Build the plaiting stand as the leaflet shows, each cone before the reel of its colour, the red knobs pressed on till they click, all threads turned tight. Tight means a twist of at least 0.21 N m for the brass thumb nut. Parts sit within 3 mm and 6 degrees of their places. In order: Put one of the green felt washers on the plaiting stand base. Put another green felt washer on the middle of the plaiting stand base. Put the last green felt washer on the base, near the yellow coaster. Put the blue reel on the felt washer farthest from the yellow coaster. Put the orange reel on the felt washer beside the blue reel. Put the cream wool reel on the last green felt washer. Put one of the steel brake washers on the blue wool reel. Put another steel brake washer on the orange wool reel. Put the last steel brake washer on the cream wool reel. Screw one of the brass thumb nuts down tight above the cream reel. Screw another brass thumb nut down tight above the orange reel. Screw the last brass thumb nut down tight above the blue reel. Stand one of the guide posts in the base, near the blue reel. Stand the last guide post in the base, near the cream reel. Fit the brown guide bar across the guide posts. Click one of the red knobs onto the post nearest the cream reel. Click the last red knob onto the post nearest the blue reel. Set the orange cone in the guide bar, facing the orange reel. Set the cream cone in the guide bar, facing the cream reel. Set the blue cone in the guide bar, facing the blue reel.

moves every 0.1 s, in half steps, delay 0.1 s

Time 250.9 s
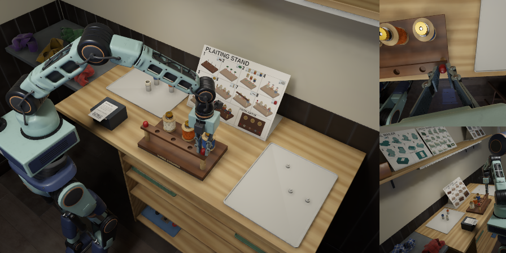C544 R514740463500600500591500458021e436628464

hold
R500500500
hold
R500502500
R500506500
R500508500
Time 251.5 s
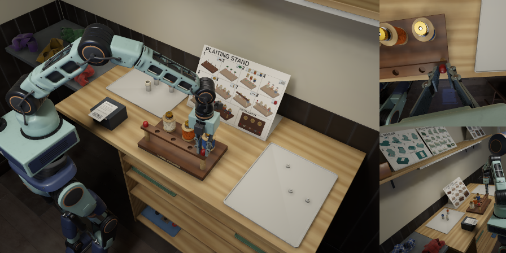C544 R514741463500600500591500458021e436628464

R500510500
R500516500
R498520501
R498522501
